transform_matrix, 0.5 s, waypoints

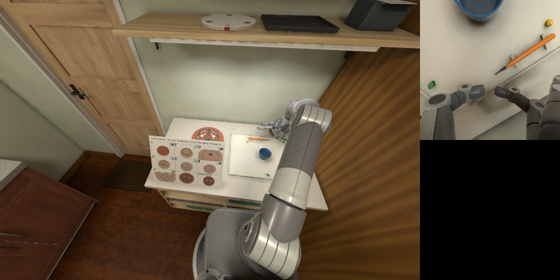R 732 -244 916, 6 8 -100, 62 78 10, 17, tips 0 -22 158, 30 125 157, 0 18 160, -30 125 157. Base. Camera 16 164 1703, 63 6 -77, 10 -100 0
matrix: -0.779 0.624 0.058 0.732 0.627 0.775 0.078 -0.244 0.003 0.097 -0.995 0.916; gripper: 0.017; thumb: 0.000 -0.022 0.158; index: 0.030 0.125 0.157; middle: 0.000 0.018 0.160; ring: -0.030 0.125 0.157
base: 0.000 0.000 0.000

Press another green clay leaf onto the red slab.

matrix: -0.889 0.456 0.042 0.730 0.458 0.886 0.077 -0.324 -0.002 0.088 -0.996 0.913; middle: 0.000 0.019 0.160
